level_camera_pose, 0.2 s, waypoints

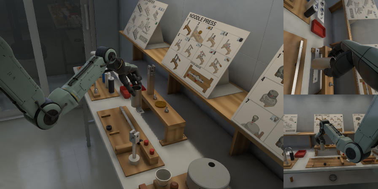R -19 560 1054, 47 87 -12, 26 0 97, 45, tips 21 23 149, 31 87 150, 8 87 150, -14 50 70. Camera 746, 1 49 87, 100 -2 0
R495640514547587488526500597045t500500500i500500500m500500500r500500500

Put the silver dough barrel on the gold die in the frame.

R507633512547587488526500597030t502533491i498482496m499483494r500501498
